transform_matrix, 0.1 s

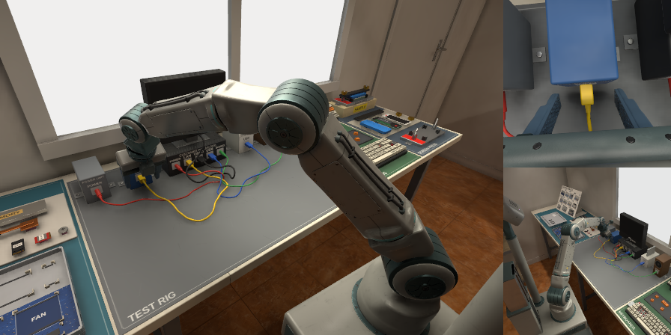R 622 396 43, 41 4 -91, 11 -99 0, 70. Camera -73 477 505, 71 -45 -54, -51 -86 4
matrix: 0.904 0.114 0.412 0.622 0.105 -0.993 0.045 0.396 0.414 0.003 -0.910 0.043; gripper: 0.070

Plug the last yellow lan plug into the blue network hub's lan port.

matrix: 0.901 0.114 0.418 0.615 0.103 -0.993 0.049 0.395 0.421 -0.001 -0.907 0.062
